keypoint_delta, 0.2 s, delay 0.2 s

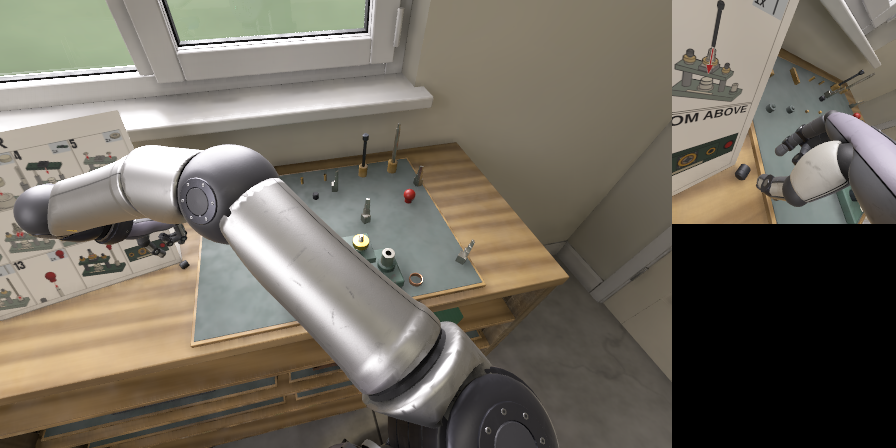R -310 465 363, 1 100 0, 66 -1 76, 15, tips 13 20 104, 13 58 106, 6 36 62, -8 34 55. Base. Head -42 48. Camera 1338, 0 74 67, 100 0 0

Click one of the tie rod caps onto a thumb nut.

R502535500500500500500500501i500500500m500500500r500500500
